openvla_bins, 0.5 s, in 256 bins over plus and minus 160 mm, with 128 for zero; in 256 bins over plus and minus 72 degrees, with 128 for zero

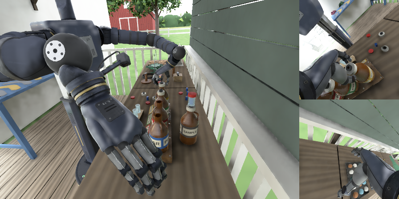R -37 117 282, 6 87 48, 76 27 -59, 96, tips 15 -26 115, 21 120 115, 4 120 116, -13 121 113, -28 116 93. L 80 -107 916, 6 87 48, 97 5 -22, 49, tips 15 -15 125, 24 -79 125, 7 -79 125, -10 -41 64, -22 -40 58. Base. Camera 583, -6 -87 -48

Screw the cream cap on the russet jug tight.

128 128 128 128 128 128 255 128 128 128 128 128 128 128 128 128 128 128 128 128 128 128 127 128 128 122 38 79 130 128 128 128 128 128 128 128 128 128 128 128 129 128 128 128 128 128 128
